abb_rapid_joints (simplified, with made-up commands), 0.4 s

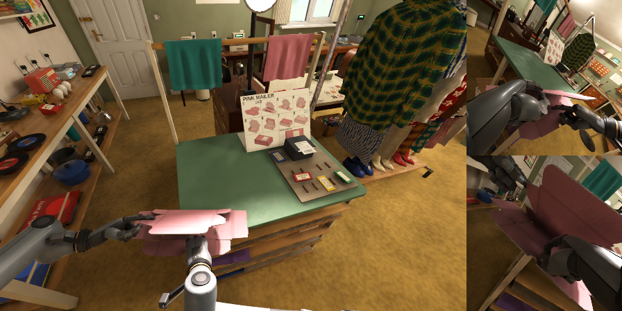R joints 5 15 -77 102 -40 -73 79, 353 101 796, 22 6 -97, 96 14 22, 0, tips 35 77 95, 30 110 121, 6 40 65, -13 38 60. L joints -10 65 -11 96 139 -65 -15, 385 271 880, -40 -87 -31, -92 38 13, 0, tips 35 -75 97, 30 -118 117, 6 -40 65, -13 -38 60. Torso joints 695. Base. Head -6 43. Camera 130 -9 1455, 73 -7 -68, -10 -100 0
T_ROB_R: MoveAbsJ [5.4,14.7,-77.4,101.9,-40.0,-73.3,79.5], v10, fine, tool0;
T_ROB_R: g_MoveTo 0.0;
T_ROB_R: Set_thumb [35.4,76.7,94.6];
T_ROB_R: Set_index [29.6,110.3,120.5];
T_ROB_R: Set_middle [5.6,40.2,64.8];
T_ROB_R: Set_ring [-13.0,37.7,59.8];
T_ROB_L: MoveAbsJ [-10.1,64.7,-11.1,95.8,138.9,-64.6,-15.3], v10, fine, tool0;
T_ROB_L: g_MoveTo 0.0;
T_ROB_L: Set_thumb [34.5,-75.0,96.9];
T_ROB_L: Set_index [30.4,-118.0,116.9];
T_ROB_L: Set_middle [5.6,-40.1,64.8];
T_ROB_L: Set_ring [-13.0,-37.6,59.8];
Set_torso [695.0];
Set_base [0.0,0.0,0.0];
Set_head [-5.7,43.0];

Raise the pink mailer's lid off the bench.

T_ROB_R: MoveAbsJ [5.5,13.9,-76.7,100.7,-36.0,-74.1,77.0], v30, fine, tool0;
T_ROB_R: Set_thumb [35.3,76.9,94.5];
T_ROB_R: Set_index [26.6,82.4,125.5];
T_ROB_R: Set_middle [5.6,39.8,64.8];
T_ROB_R: Set_ring [-12.8,37.7,59.7];
T_ROB_L: MoveAbsJ [3.4,64.4,-14.3,86.5,137.9,-69.8,-9.1], v200, fine, tool0;
T_ROB_L: Set_thumb [35.4,-79.9,91.8];
T_ROB_L: Set_index [28.9,-100.1,124.1];
T_ROB_L: Set_middle [5.6,-39.7,64.8];
T_ROB_L: Set_ring [-12.8,-37.6,59.7];
Set_torso [693.5];
Set_base [-0.1,0.0,0.0];
Set_head [-5.5,43.0];
